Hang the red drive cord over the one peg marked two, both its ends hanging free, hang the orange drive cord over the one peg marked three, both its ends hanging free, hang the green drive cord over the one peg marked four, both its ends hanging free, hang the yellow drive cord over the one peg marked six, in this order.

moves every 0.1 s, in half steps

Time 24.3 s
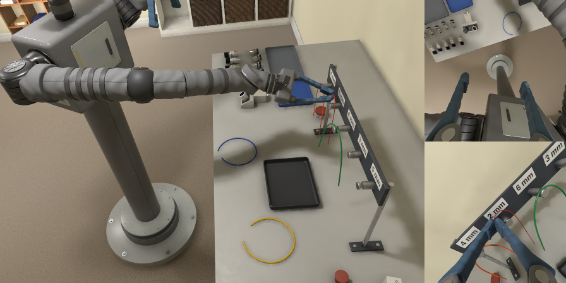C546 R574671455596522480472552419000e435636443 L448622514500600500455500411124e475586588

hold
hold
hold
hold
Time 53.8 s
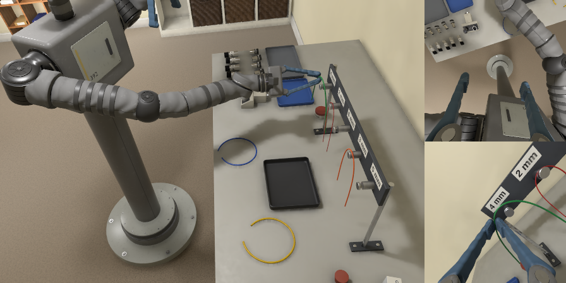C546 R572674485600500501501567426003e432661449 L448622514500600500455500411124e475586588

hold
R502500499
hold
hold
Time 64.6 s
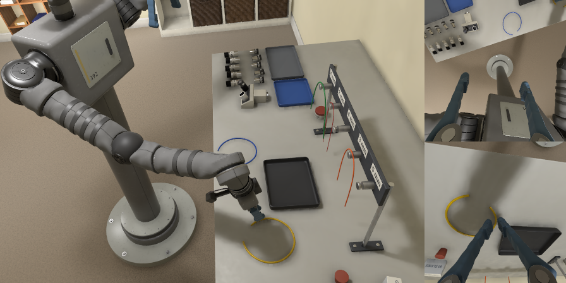C546 R510727390526596507474500596013e418675421 L448622514500600500455500411124e475586588

R502516499500496500500
R503530501500492500500
R504540501500488500500
R507542502
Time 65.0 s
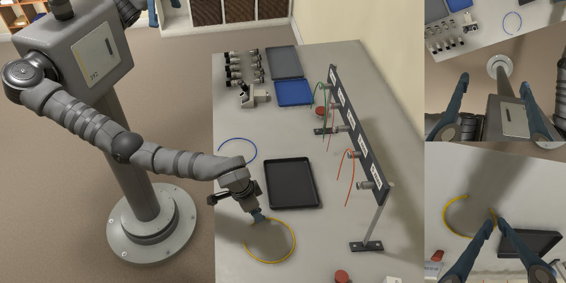C546 R510730390526596508471500596013e418675420 L448622514500600500455500411124e475586588

R509538501
R508530504
R505522503
hold
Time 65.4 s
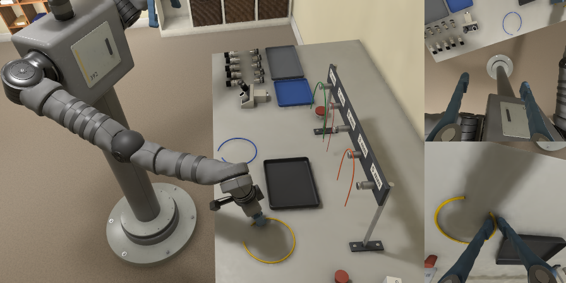C546 R511736390526596509468500595013e419673420 L448622514500600500455500411124e475586588

hold
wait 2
R500504500500498500494
R500506500500498500494
R500506500500500500494
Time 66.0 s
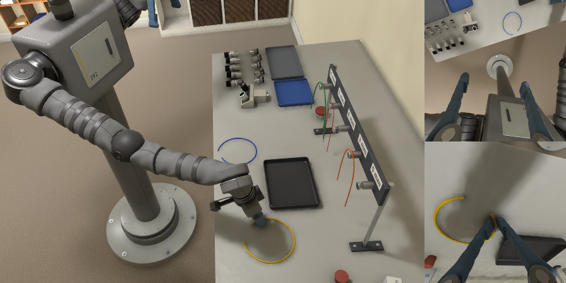C546 R511737391526596509467500595013e419672420 L448622514500600500455500411124e475586588

hold
R500504500500500500495
hold
hold
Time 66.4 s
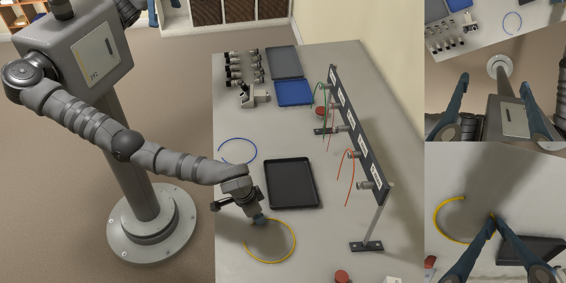C546 R511737390526596509467500595003e419672420 L448622514500600500455500411124e475586588

hold
hold
hold
R492500507
R481498512
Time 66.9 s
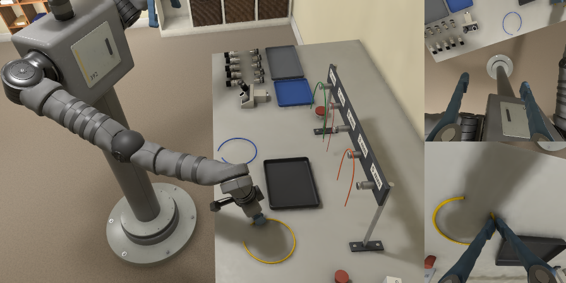C546 R511737391526596509467500595002e419673420 L448622514500600500455500411124e475586588

R460498527
R443496539
R428496550
R420498557
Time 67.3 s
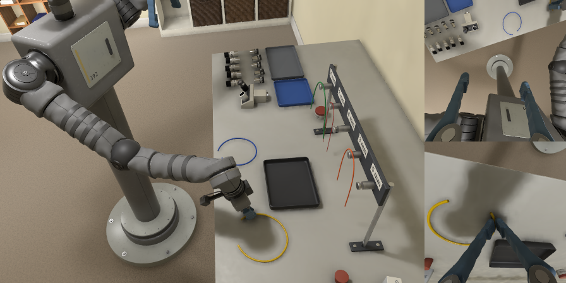C546 R503736397527596508467501595002e412687425 L448622514500600500455500411124e475586588

R419500563
R421500567
R424500572e453568570
R430500577
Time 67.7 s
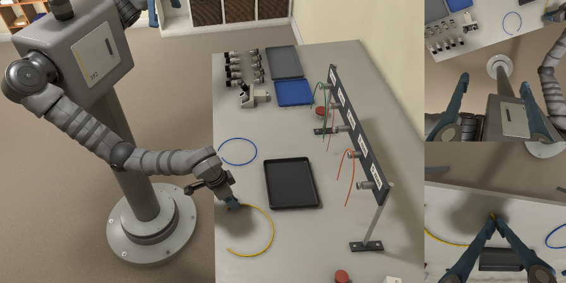C546 R491736407527596508468501595002e404700435 L448622514500600500455500411124e475586588

R436500583
R446500588
R459500595e472534576
R472500597e471528553
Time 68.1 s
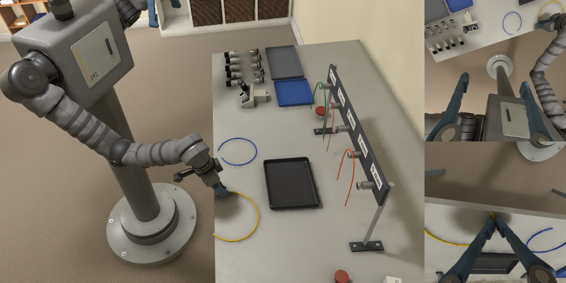C546 R483736420526596508468501595002e398708447 L448622514500600500455500411124e475586588

R490500600e472522526
R503500596e481514514
R508500579
R510500558
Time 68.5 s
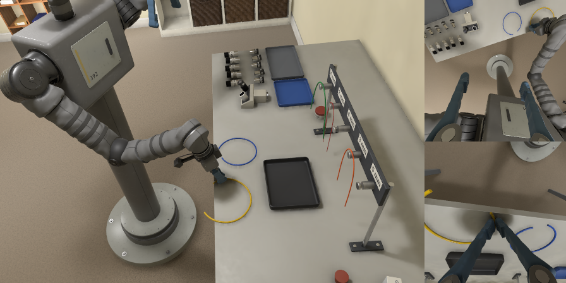C546 R482736433526596508468501595002e394711451 L448622514500600500455500411124e475586588

R507500536502500499500
hold
hold
hold
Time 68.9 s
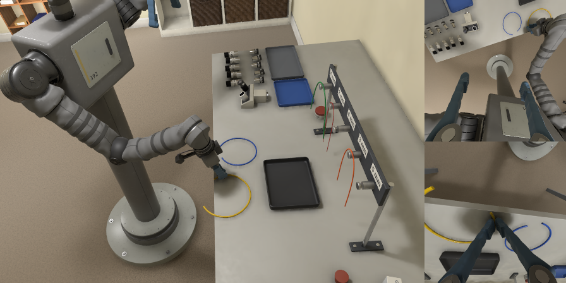C546 R483736438526596509468500595002e394711453 L448622514500600500455500411124e475586588

hold
R500500500500500500514
hold
hold
hold
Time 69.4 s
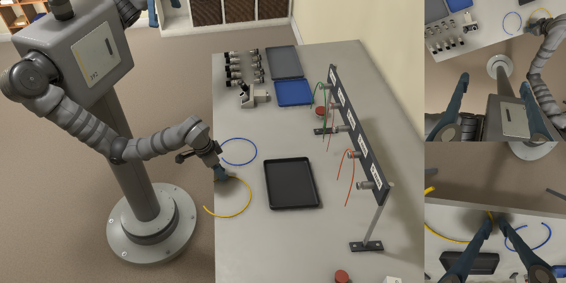C546 R483736438526596509468500595016e394711453 L448622514500600500455500411124e475586588

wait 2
R500490500500496500500e504498492
R502480499498490501500e508494485
R503462497496476501500e519484473
R507450496492464502500e529476459
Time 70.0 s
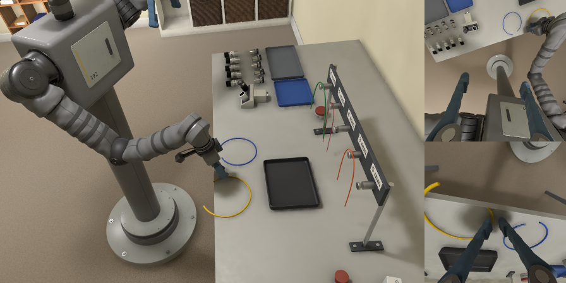C546 R483733437525596509461501592016e395710451 L448622514500600500455500411124e475586588

R515452493491450505500e537466444
R524464488489440506500
R530480482490434507500
R534492481489432506500
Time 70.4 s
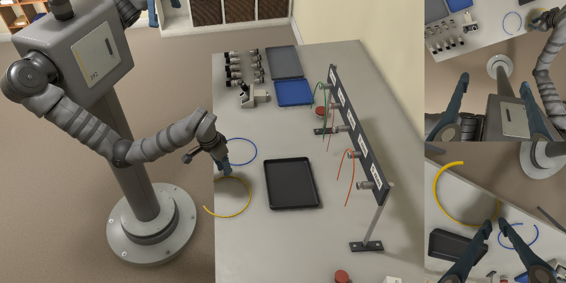C546 R487728436519598511435504576016e401705443 L448622514500600500455500411124e475586588

R536498480489430506500
R536502480489430506500
R536502480489430506500
R536502480487432504500
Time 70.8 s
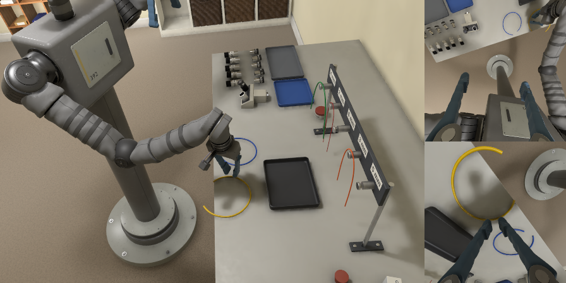C546 R492728433512599511414505550016e408697436 L448622514500600500455500411124e475586588

R536502480487432504500
R536502480487432504500
R536502480489430504500
R538502480489430506500
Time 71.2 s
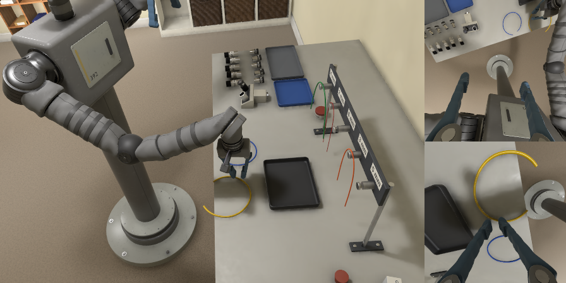C546 R498728430505600507401504510016e414688432 L448622514500600500455500411124e475586588

R537502478489430504500
R538502480489432504500
R532502481489442504500
R527502485490454503500
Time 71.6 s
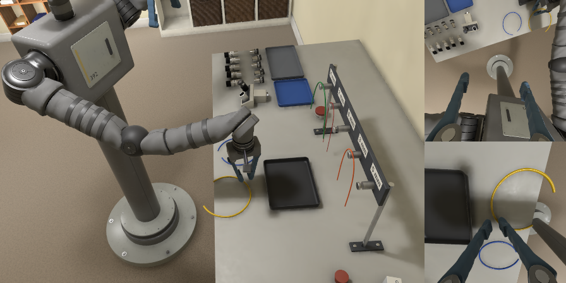C546 R503729427500600502403501476016e420678430 L448622514500600500455500411124e475586588

R518500490494472502500
R509500495
hold
R500500500499498498500
